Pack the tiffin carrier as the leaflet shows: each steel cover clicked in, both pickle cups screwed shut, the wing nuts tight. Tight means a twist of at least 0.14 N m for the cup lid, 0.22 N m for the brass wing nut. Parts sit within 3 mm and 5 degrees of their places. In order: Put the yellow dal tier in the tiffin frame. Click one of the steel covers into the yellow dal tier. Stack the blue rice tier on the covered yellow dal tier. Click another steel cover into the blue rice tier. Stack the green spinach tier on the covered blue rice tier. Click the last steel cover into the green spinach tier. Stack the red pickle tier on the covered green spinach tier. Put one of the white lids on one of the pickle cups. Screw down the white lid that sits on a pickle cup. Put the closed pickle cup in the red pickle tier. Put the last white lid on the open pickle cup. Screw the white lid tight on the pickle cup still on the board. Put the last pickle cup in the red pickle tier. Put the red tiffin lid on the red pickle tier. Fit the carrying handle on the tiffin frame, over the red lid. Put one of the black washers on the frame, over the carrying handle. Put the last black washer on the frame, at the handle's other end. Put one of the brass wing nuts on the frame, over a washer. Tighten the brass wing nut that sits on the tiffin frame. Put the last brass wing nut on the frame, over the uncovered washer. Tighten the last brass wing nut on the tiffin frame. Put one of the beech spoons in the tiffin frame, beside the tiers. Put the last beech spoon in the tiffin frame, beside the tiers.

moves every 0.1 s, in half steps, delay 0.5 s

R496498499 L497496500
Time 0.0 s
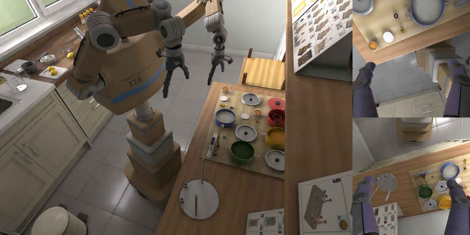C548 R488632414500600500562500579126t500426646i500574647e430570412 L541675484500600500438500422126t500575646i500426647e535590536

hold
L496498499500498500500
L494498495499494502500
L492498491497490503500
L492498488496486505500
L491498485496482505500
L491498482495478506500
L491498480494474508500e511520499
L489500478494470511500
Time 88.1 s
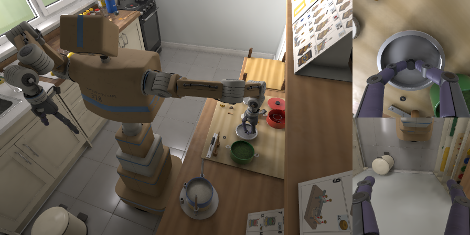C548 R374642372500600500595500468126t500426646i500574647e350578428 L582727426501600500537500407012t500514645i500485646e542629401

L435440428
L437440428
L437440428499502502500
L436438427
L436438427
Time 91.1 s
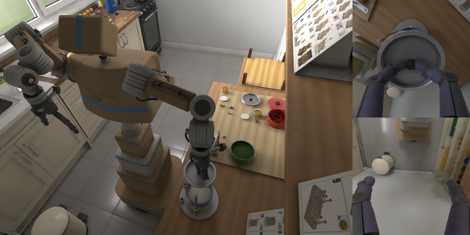C548 R374642372500600500595500468126t500426646i500574647e350578428 L508672336500600500531500405012t500514645i500485646e464590370

L499556504
L499538504
L497526503
L497512503
hold
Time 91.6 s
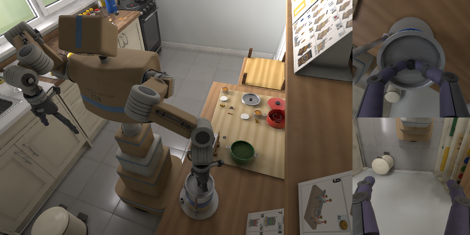C548 R374642372500600500595500468126t500426646i500574647e350578428 L508698336500600500531500405012t500514645i500485646e464604360

hold
hold
L499498502
L499500502
L499504504
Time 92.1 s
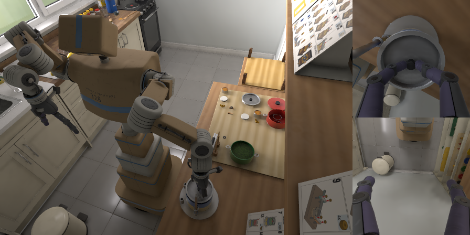C548 R374642372500600500595500468126t500426646i500574647e350578428 L508709336500600500531500405012t500514645i500485646e465612357

L499504504
L499506502
L499506502
L499506504
L499506504
L499504502
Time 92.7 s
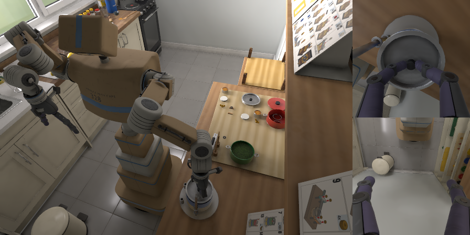C548 R374642372500600500595500468126t500426646i500574647e350578428 L508710336500600500531500405012t500514645i500485646e465612356

L499504502
L497504503
L499504504
L499506502
L499510502
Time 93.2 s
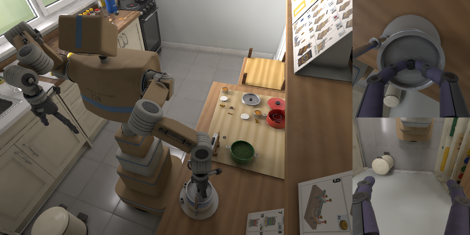C548 R374642372500600500595500468126t500426646i500574647e350578428 L508712336500600500531500405012t500514645i500485646e465614356

L499512504
L499514504
L499516504
L499518504
L499518504
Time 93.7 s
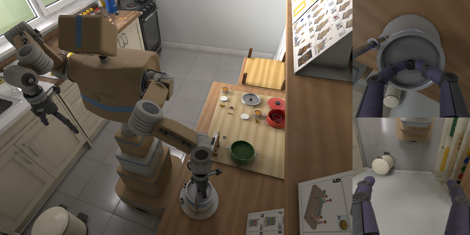C548 R374642372500600500595500468126t500426646i500574647e350578428 L508713336500600500531500405012t500514645i500485646e465615355

hold
L500498503
hold
hold
hold
hold
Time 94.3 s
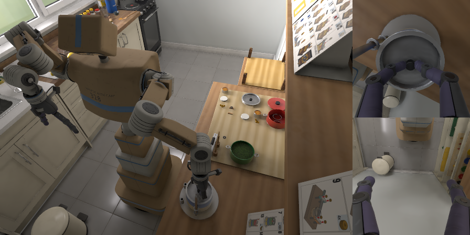C548 R373642373500600500595500468126t500426646i500574647e351578428 L508714336501600499531499405012t500513644i500484645e465615355

hold
L497496503
hold
hold
hold
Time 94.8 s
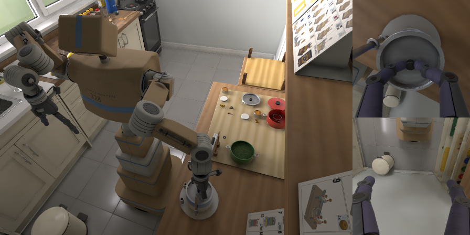C548 R374642372500600500595500468126t500426646i500574647e351578428 L508713336500600500531500405012t500513645i500484645e465615355

Lt500492497i500514495
Lt500498499i500503499
Lt500501500i500498500
Lt500503500i500496500
L500498503t500507500i500495500
Lt500509500i500494500
Lt500509501i500493501
Lt500507501i500493501
L497490503t500505501
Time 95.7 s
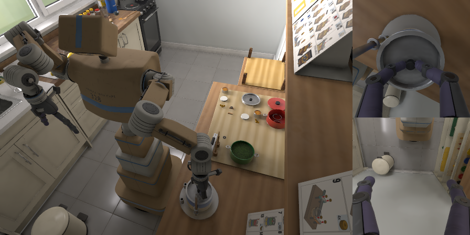C548 R374642372500600500595500468126t500426646i500574647e350578428 L508713336500600500531500405014t500514645i500483646e465615355

L497472503t500499500i500502500
L497450503t500492498i500512497
L499424504t500499500i500501500
L497408503t500498500i500503500
L497400503t500503501i500495502
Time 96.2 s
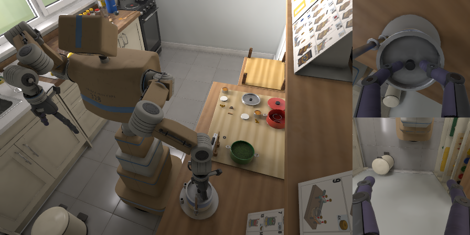C548 R374642372500600500595500468126t500426646i500574647e350578428 L508713336500600500531500405030t500524645i500477646e465615355

L497400503
L499404504
L500412503
L499430502
L497452503
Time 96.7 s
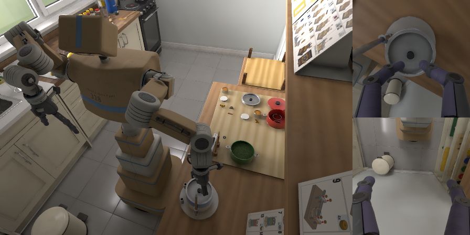C548 R374642372500600500595500468126t500426646i500574647e350578428 L508699336500600499531499405026t500522645i500480646e463606359

L499476504
hold
hold
hold
L509490515500490500500t500509500i500491500
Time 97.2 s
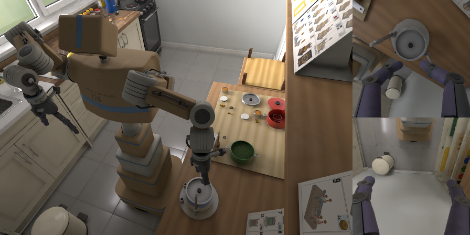C548 R374642372500600500595500468126t500426646i500574647e350578428 L508676336500600499531499405030t500523646i500477647e463593367

L521484528500480500500t500521500i500479500
L540486546500470500500t500531500i500469500
L554494560500464500500t500536500i500463500
L562498566500462500500t500533500i500469500e539488509
L562498566500462500500t500521500i500477499
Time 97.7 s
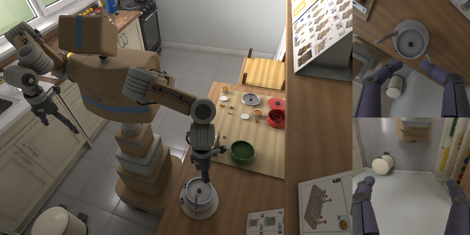C548 R374642372500600500595500468126t500426646i500574647e350578428 L508673336500600500531500405030t500523646i500477647e464592368

L564496568501462498500t500508500
L564496568501462498500t500502499
L561498568501462498500
L561500568500462500500
L557510563500462500500
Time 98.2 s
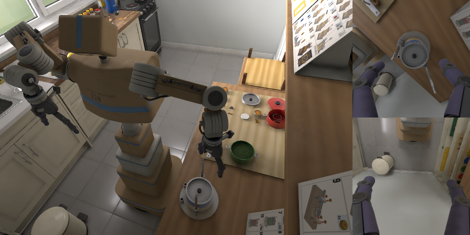C548 R374642372500600500595500468126t500426646i500574647e350578428 L520672347500600500555500416111t500565647i500438648e470588371

L554524557501462498500
L549540553501462498500
L548552552501460498500t500500501
L545556550501462498500
L545558550501462498500
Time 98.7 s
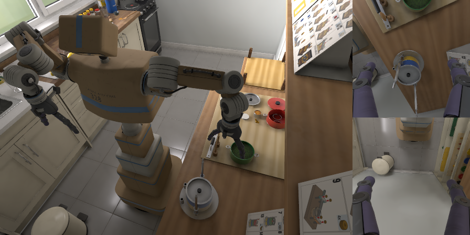C548 R374642372500600500595500468126t500426646i500574647e350578428 L537672364500600499581500441126t500574646i500426647e483586374

L545558550500462500500
L543558548498462499500
L543560548500460497500
L541562544500462497500
L535566539500462497500
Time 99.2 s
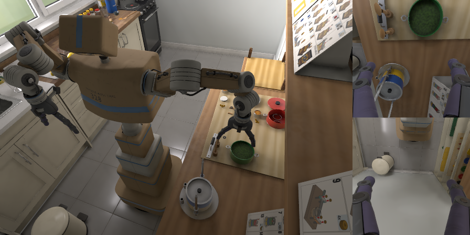C548 R374642372500600500595500468126t500426646i500574647e350578428 L551684378499600500596501473126t500575646i500426647e499591374

L531568535501462498500
L518556522501470498500
L505542509498480499500
L499522504498490499500
hold
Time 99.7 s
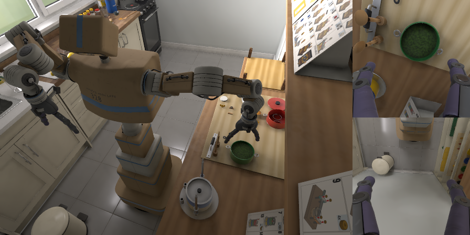C548 R374642372500600500595500468126t500426646i500574647e350578428 L563700390499600500600501508126t500575646i500426647e516601379

hold
L497496503
L499500502
L500516497
L502532494
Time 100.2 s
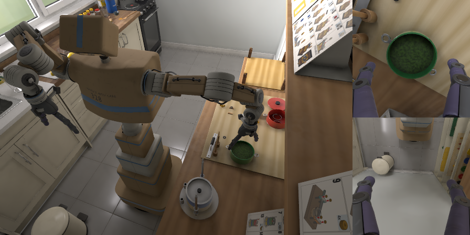C548 R374642372500600500595500468126t500426646i500574647e350578428 L567714394499600500595501531126t500575646i500426647e525609382

L502542494
L500548497
L499540502
L499530502
L497514503
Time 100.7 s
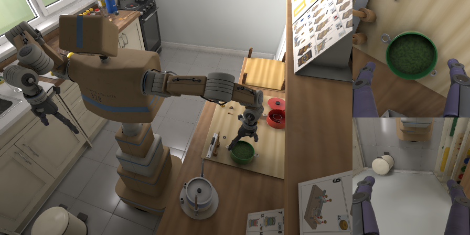C548 R374642372500600500595500468126t500426646i500574647e350578428 L567716394500600500595500531126t500575646i500426647e525610382

L497502503
hold
Lt500494500i500506500
Lt500488500i500512500
hold
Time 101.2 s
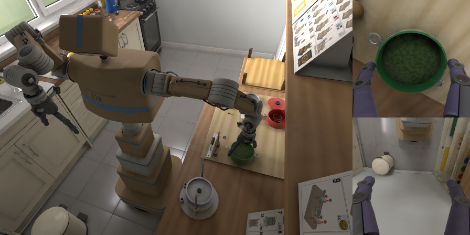C548 R374642372500600500595500468126t500426646i500574647e350578428 L568727393499600500595501531126t500575646i500426647e529617383

Lt500496500i500502500
Lt500491503i500516504
Lt500481504i500533504
Lt500475504i500542503
Lt500474503i500540502
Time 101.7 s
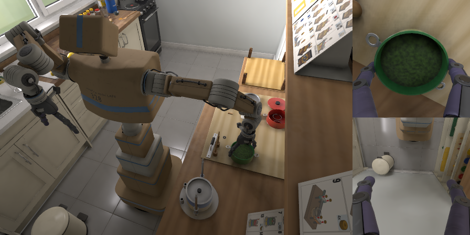C548 R374642372500600500595500468126t500426646i500574647e350578428 L568728393500600500595500531117t500567647i500434647e530617383

Lt500472502i500541500
hold
Li500542500
L497492503501502498500
L497468503501510498500
L499438502498520499500
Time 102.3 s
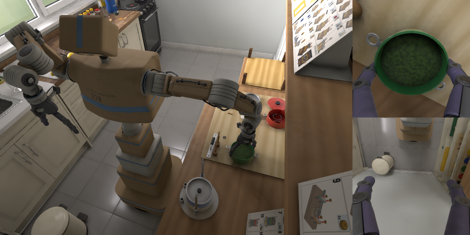C548 R374642372500600500595500468126t500426646i500574647e350578428 L568728393500600500595500531113t500565647i500436648e530617383

L497406500498530499500e471450492
L493388499500536500500e462442492
L482384488502538501500e453442488
L471390476502538501500e443444484
L458396463500540500500
L449404455500540500500
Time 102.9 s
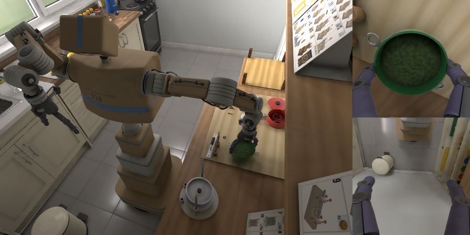C548 R374642372500600500595500468126t500426646i500574647e350578428 L567720393500600500598500522113t500565647i500435648e527614381

L444410452502538501500
L441412449500538503500
L439414448499538502500
L439418448499538502500
L434428441502538501500
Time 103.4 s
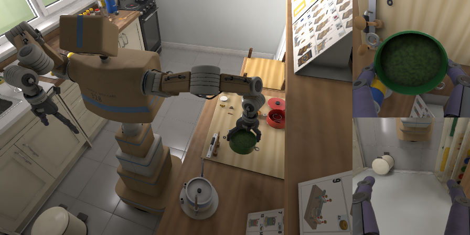C548 R374642372500600500595500468126t500426646i500574647e350578428 L560692386501600500599499486113t500565647i500435648e512598377

L428442436502540501500
L424466432500540500500
L419482426499540502500
L414494425500538503500
L414496425499538502500
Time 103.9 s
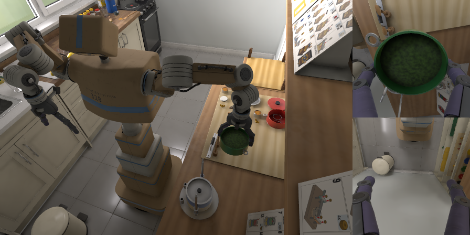C548 R374642372500600500595500468126t500426646i500574647e350578428 L545671371501600500588499453113t500565647i500435648e491587375

L416496426499538502500e458504497
L419496428499536502500e471494507
L435496444499530502500e483496504
L455498460497522500500e491502498
L478498482
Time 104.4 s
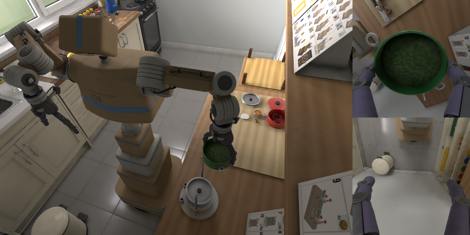C548 R374642372500600500595500468126t500426646i500574647e350578428 L524666352501600501566500425113t500565647i500435648e474586373

L493496496
L497494503499500502500
hold
L499498504
L500518503
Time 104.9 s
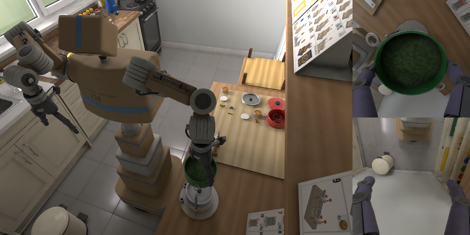C548 R374642372500600500595500468126t500426646i500574647e350578428 L508666336501600501544500410113t500565647i500435648e465586373

L502538504
L502542504
L499536504500498500500
L499528504
L499524504
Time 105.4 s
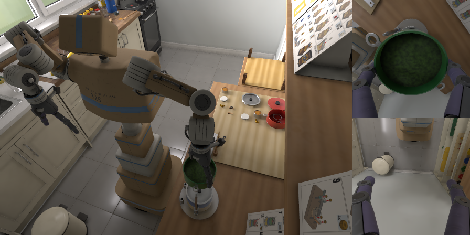C548 R374642372500600500595500468126t500426646i500574647e350578428 L507667336500600500544500410113t500565647i500435648e465586373

L497522503
L496524505
L499524504
L499520504
hold
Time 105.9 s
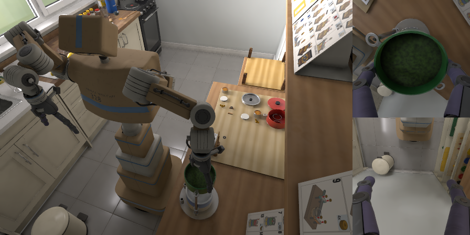C548 R374642372500600500595500468126t500426646i500574647e350578428 L508678336500600500544500410113t500565647i500435648e464592368

L499498504
L499494504498500499500
hold
hold
L497518503
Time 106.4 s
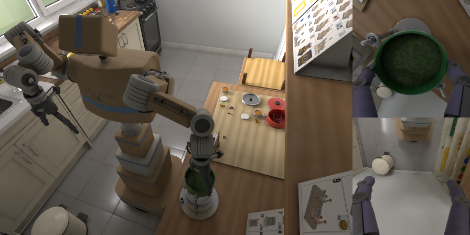C548 R374642372500600500595500468126t500426646i500574647e350578428 L508686336500600500544501410113t500565647i500435648e464596365

L499544502
L499562502
L497564503
L499546504
L499526504
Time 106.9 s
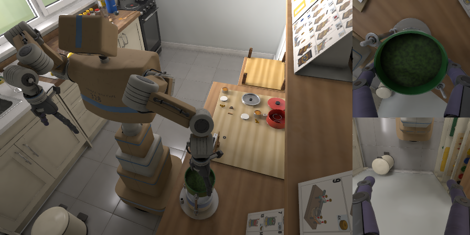C548 R374642372500600500595500468126t500426646i500574647e350578428 L508686336500600500544500410113t500565647i500435648e463596365

L496514505
L497510503
L500504503
L500498503
hold
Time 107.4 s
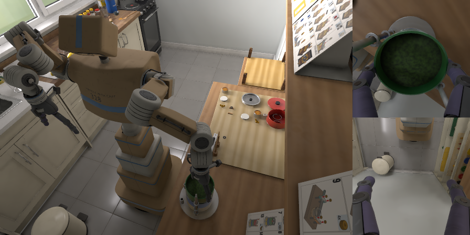C548 R374642372500600500595500468126t500426646i500574647e350578428 L508702336500600500544500410113t500565647i500435648e464606359

hold
L499494504
hold
hold
hold
L499498502t500484502i500525502
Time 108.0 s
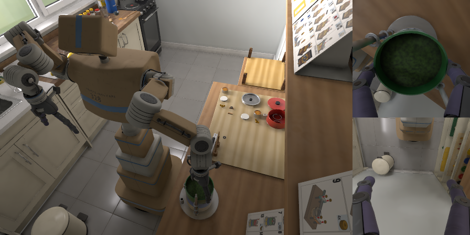C548 R374642372500600500595500468126t500426646i500574647e350578428 L508704336500600500544500410113t500565647i500435647e464608358

Lt500497501i500504501
L497496503500500500500t500502500i500499500
Lt500504500i500497501
Lt500507500i500495501
Lt500507499i500494500
Li500497499
Lt500501499
L500488503
L500468503
L499442504
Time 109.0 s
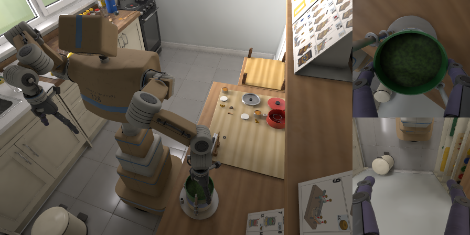C548 R374642372500600500595500468126t500426646i500574647e350578428 L508704336500600500545500410126t500571647i500429647e464608358

L496416505
L497400503
L497396503
L499408504
L500426503
L500450503
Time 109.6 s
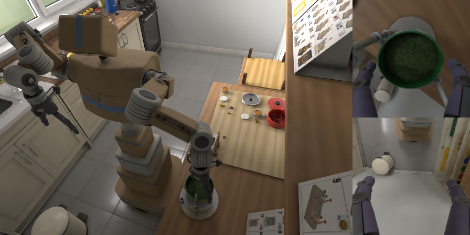C548 R374642372500600500595500468126t500426646i500574647e350578428 L508698336500600500545500410126t500573646i500427647e464604360

hold
L497492503
hold
hold
L514496527t500491500i500510500
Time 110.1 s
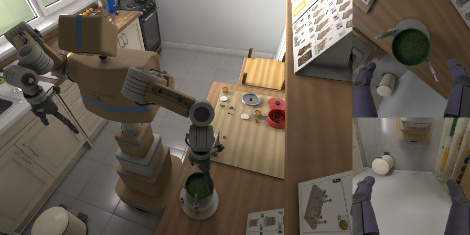C548 R374642372500600500595500468126t500426646i500574647e350578428 L508674336500600500544500410126t500573646i500427646e464591369

L532496552500502500500t500487500i500512500
L547496575t500488500i500512500
L556498587500502500500t500491500i500511500e522492505
L560498593500504500500t500494500i500512500
L561498596t500495500i500512500
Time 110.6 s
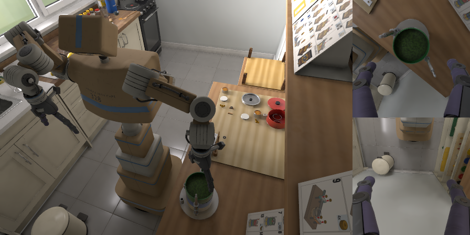C548 R374642372500600500595500468126t500426646i500574647e350578428 L508672336500600500544500410126t500573646i500427646e464590370

L560506593501504498500t500495500i500511500
L559516592t500494500i500512500
L557534591501504498500t500492500i500512500
L556548587t500492500i500512500
L552556579501502498500t500492500i500512500
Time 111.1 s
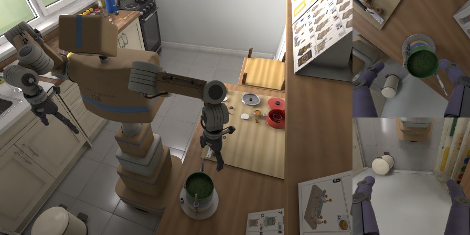C548 R374642372500600500595500468126t500426646i500574647e350578428 L521672355499600499542500409096t500557646i500445647e469588371

L549560576501504498500t500492500i500512500
L549562579t500492500i500511500
L546558574501502498500t500489500i500505500
L537548562501502498500t500488500i500504500e570528519
L526532544t500488500
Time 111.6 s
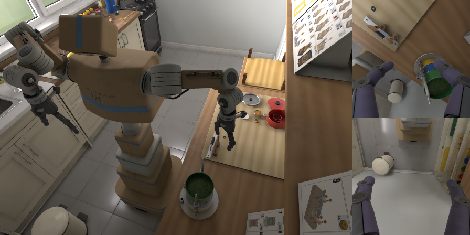C548 R374642372500600500595500468126t500426646i500574647e350578428 L537679378499600499540499408069t500547646i500462647e485591370

L511514524t500498500i500506499
L502502510t500492498i500516495
Lt500497500i500505499
Lt500489498i500510497
Lt500500501i500491502
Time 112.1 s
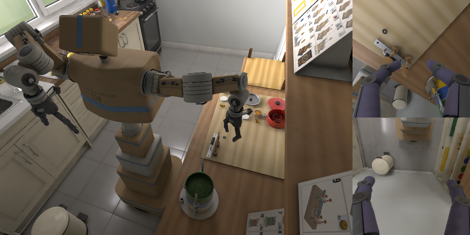C548 R374642372500600500595500468126t500426646i500574647e350578428 L549695397499600500537500407043t500533646i500474647e508600372

Li500492502
hold
L500496503
hold
hold
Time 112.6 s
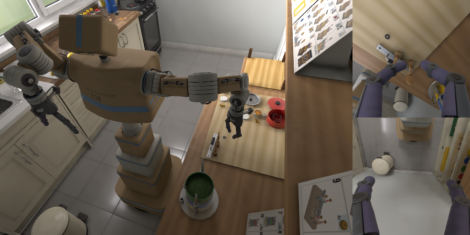C548 R374642372500600500595500468126t500426646i500574647e350578428 L551697399500600500537500407022t500523645i500484645e511601374

hold
B498500500
B492502500
B483504500
B474505500
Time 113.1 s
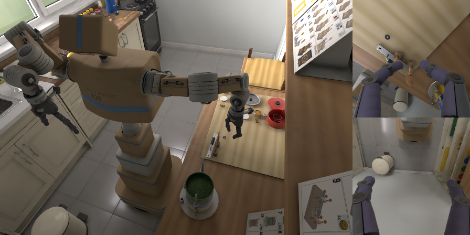C548 R374642372500600500595500468126t500426646i500574647e350578428 L551697399500600500537500407031t500524646i500477646e511601374

B466506500
B459508500
B451510500
L499498502 B444511500
B439512500
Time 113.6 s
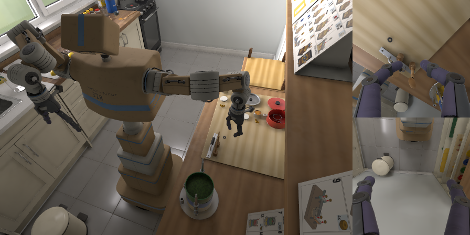C548 R376642376500600500595500468126t500426646i500574647e352577431 L554697403500600500537500407031t500524646i500477646e513601377

B436513501
B431514501
B430514500
B431514500
B430514500
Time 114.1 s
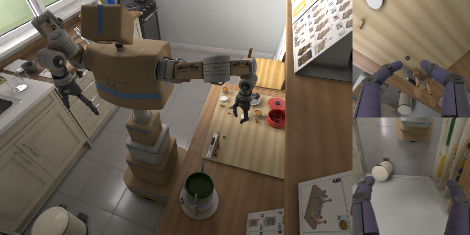C548 R389642399500600500595500468126t500426646i500574647e363577452 L566698426500600500537500407031t500524646i500477646e525601398

B432513500
B436512500
B439512500
B445511500
B451510500
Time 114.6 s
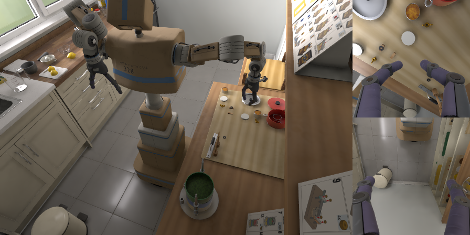C548 R407642431500600500595500468126t500426646i500574647e382578483 L585697458500600500537500407031t500524646i500477646e542601429

B459508501
B467506501
B475505500
B485503500
B494501500
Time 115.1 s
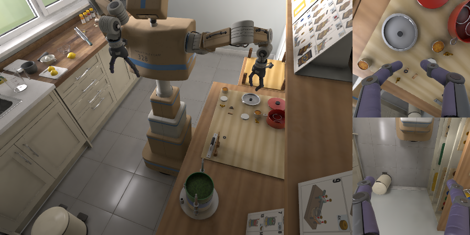C548 R424642459500600500595500468126t500426646i500574647e398578512 L601698487500600500537500407031t500524646i500477646e559601458

hold
hold
hold
hold
hold
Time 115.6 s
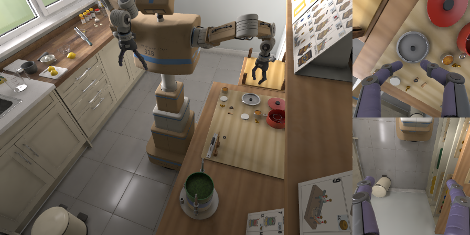C548 R431642472500600500595500469126t500426646i500574647e406578527 L608697499500600500537500407031t500524646i500477646e567601472

hold
hold
L496522499
L495550496
L495574493
